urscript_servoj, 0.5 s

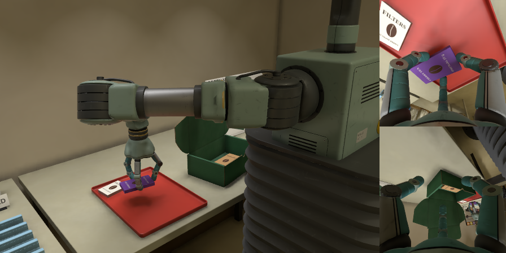R joints 50 91 -59 141 102 -65 -35, 337 -298 950, 29 38 -88, -28 91 30, 84, tips 0 -50 147, 43 25 146, -43 25 147. L joints 92 49 -111 102 111 -84 154, 484 282 857, 0 0 -100, -23 -97 0, 61, tips 0 38 146, 34 -18 146, -35 -18 146. Torso joints 366. Base. Camera -340 762 1367, 72 -60 -33, -65 -76 -3
servoj([0.8783, 1.5823, -1.0225, 2.4588, 1.7880, -1.1387, -0.6138]) # right
rq_move(105) # right
set_thumb([0.000, -0.050, 0.147]) # right
set_index([0.043, 0.025, 0.146]) # right
set_middle([-0.043, 0.025, 0.147]) # right
servoj([1.6047, 0.8574, -1.9373, 1.7817, 1.9383, -1.4599, 2.6857]) # left
rq_move(145) # left
set_thumb([0.000, 0.038, 0.146]) # left
set_index([0.034, -0.018, 0.146]) # left
set_middle([-0.035, -0.018, 0.146]) # left
set_torso([0.366])
set_base([0.000, 0.000, 0.0000])

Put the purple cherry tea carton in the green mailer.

rq_move(104) # right
set_thumb([0.000, -0.050, 0.146]) # right
set_index([0.043, 0.025, 0.147]) # right
servoj([1.6021, 0.7348, -1.8808, 1.9520, 1.9294, -1.5358, 2.2966]) # left
rq_move(172) # left
set_thumb([0.000, 0.033, 0.145]) # left
set_index([0.023, -0.014, 0.144]) # left
set_middle([-0.022, -0.014, 0.143]) # left
set_base([0.000, 0.000, 0.0002])
